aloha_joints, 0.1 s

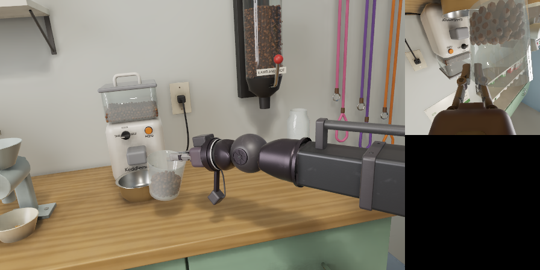R joints -85 55 76 7 -11 -3, 122 799 153, 7 98 -18, -99 9 7, 6. Torso joints 589. Camera -370 373 378, 79 56 -27, 56 -83 -8
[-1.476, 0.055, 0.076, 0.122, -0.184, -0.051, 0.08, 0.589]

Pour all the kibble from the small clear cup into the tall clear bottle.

[-1.422, 0.043, 0.064, 0.059, -0.077, 0.000, 0.00, 0.589]
